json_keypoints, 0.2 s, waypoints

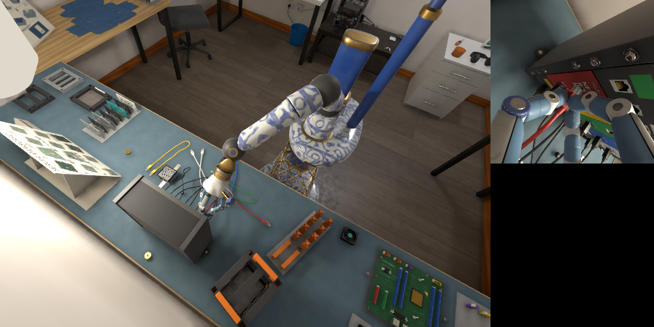R 704 -248 181, 68 -9 -73, 25 -90 34, 5, tips 0 -14 146, 3 2 141, -12 7 146. Base. Camera 905 -47 953, -49 -18 -85, -44 89 7
{"arm": {"points": [623.2, -237.6, 268.3, 701.2, -236.6, 176.2, 707.7, -259.7, 185.0], "thumb": [0.0, -14.3, 146.1], "index": [3.0, 1.7, 140.9], "middle": [-12.5, 7.4, 146.3]}, "base": [0.0, 0.0, 0.000]}

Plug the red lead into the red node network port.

{"arm": {"points": [624.4, -236.8, 268.0, 703.1, -238.4, 176.8, 708.1, -256.5, 183.7], "thumb": [0.0, -7.3, 143.2], "index": [1.4, 1.2, 140.4], "middle": [-5.0, -0.6, 141.8]}, "base": [-0.1, 0.0, 0.000]}
